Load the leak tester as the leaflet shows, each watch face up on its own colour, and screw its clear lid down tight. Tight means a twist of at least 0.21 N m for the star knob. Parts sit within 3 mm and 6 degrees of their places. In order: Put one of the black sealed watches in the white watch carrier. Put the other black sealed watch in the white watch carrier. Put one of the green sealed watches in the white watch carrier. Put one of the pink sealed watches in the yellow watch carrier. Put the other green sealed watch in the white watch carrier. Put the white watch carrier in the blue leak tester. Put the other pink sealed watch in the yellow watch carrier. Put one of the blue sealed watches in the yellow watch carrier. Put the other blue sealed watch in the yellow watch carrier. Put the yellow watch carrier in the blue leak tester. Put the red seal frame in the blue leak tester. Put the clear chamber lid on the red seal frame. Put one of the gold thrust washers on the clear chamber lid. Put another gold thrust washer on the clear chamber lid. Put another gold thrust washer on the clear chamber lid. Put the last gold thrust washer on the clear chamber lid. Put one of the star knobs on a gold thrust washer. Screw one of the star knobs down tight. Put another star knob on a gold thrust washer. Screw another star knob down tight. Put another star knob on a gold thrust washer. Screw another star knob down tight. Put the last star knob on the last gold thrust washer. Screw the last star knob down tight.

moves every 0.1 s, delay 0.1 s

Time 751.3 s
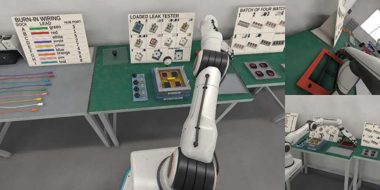C554 R627665452500600500600500510136t522463663i530669663m506670663r482671658l460667630e564586346 E494554

Rt500505503i500494505m500496504r500496504l500497503
Rt500505503i500494504m500496504r500496504l500496504
Rt500502501i500498501m500495504r500495504l500496504
Rt500498498m500494504r500493504l500495504
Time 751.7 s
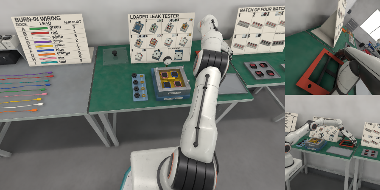C554 R627665452501600500600499510136t522467665i530664668m506665669r482667662l460663634e564586346 E494554

Ri500497501m500499500r500492505l500494505
Rt500503501i500495502r500492505l500494505
Rt500507504i500495503m500500499r500493504
Rt500508504i500494503m500498501
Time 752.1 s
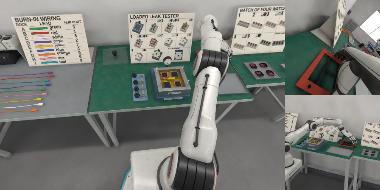C554 R627664452502600500600498510136t522467664i530663668m506664669r482665665l460656640e563586346 E494554

R498500499i500493503m500497501
R499497499t500508503i500491504m500494502r500492504l500498502
R499492499t499507502
R499487499i499490504r500496501
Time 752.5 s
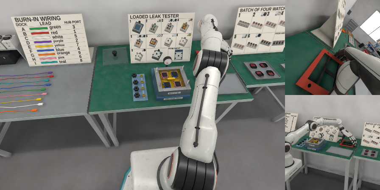C554 R627664452501600500600499510136t523469666i530663669m506663670r482663667l460653642e563586346 E494554

R499484499r501496501
R500485498
R500489498t495505501i500490504r501497501
R500493499
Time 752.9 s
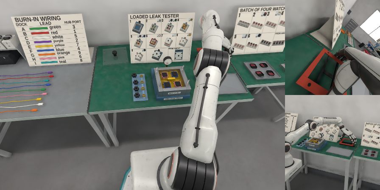C554 R627658452501600500600499510136t524471667i530664668m506664670r482663666l460651643e563585345 E494554

hold
hold
hold
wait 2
R499491497
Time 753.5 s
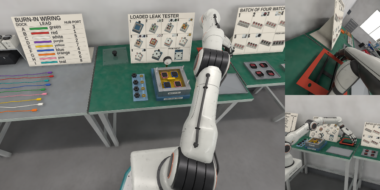C554 R627658452500600500600500510136t522471667i530664668m506664670r482664666l460651643e563585345 E494554

R497482494
R493473487
R489470480t495504500i500488504m501492502r501497501
R484469471
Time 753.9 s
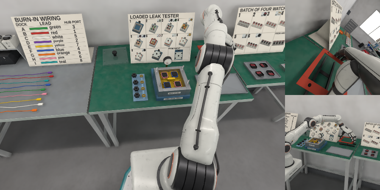C554 R625650449501600500600499510136t522471667i530664668m506664670r482664666l460651643e562578342 E494554

R479471464
R474474459
R470476455
R465479452498500500500
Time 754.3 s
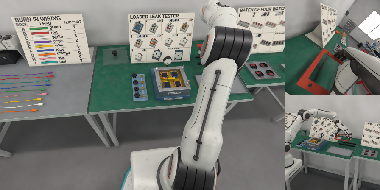C554 R616638433501600501600499510136t521471667i530664668m506665670r483664666l460651643e556557328 E494554

R460481450t498504500i500488505m500492502r500496501
R455483450
R453486452498500500500
R450489454t496503501r500497501
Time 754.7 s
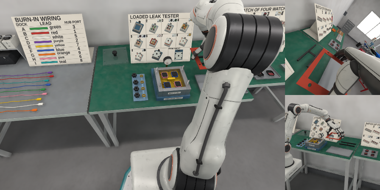C554 R598631412502600502599498510136t522471667i531665668m506665670r483664665l460651643e547540308 E494554

R446491458
R443494463
R439498468498500501500
R439502475
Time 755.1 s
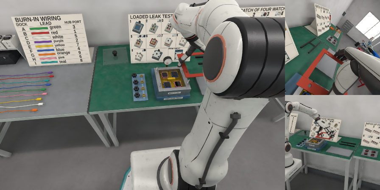C553 R571628394503600502599497510136t521470667i531664668m506664670r483664665l460651643e539531286 E494554

R444506485498500501500
R451510494
R461514500
R473515503498499502500t499504500i499488505r500498500
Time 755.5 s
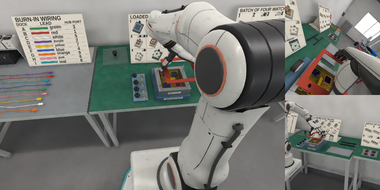C553 R551631390504600501599496510136t521470667i531664668m506664670r483664665l460651643e536531285 E494554

R487514502
R496511501
R500505500i499487505m500491503r500499500
hold
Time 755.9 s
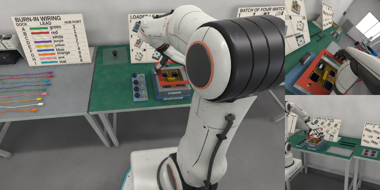C553 R546637390503600499599498511136t523471667i530664668m506664670r482664664l460651643e534532289 E494554

hold
hold
Rt496503500m500491502
hold
hold
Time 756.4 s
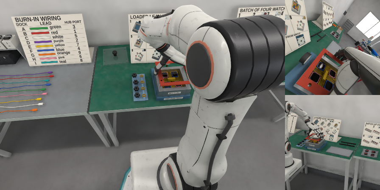C553 R546637390502600499599498511136t522471666i530664668m506664670r482664664l460651643e534532289 E494554

R501500500
hold
hold
hold
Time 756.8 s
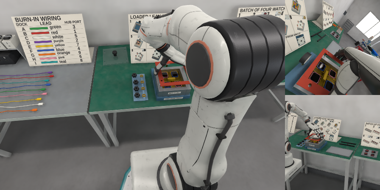C553 R546637391502600499599498511136t521471666i530664668m506664670r482664664l460651643e534532290 E494554

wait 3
R500500499
R498501500500501499500
R497503501499501499500
R498504501499501500500
R500504500
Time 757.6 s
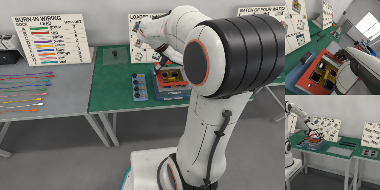C553 R545638391503600498599497510136t521471666i530664668m506664670r482664664l460651643e534533291 E494554

R501503499
R501504499
R501505499
R501505499
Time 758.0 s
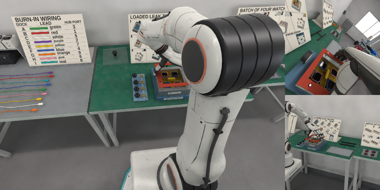C553 R545640391503600498600498509136t521471666i530664668m506664670r482664664l460651643e533533292 E494554

R500504499
R500504499
R500505499
R501505499
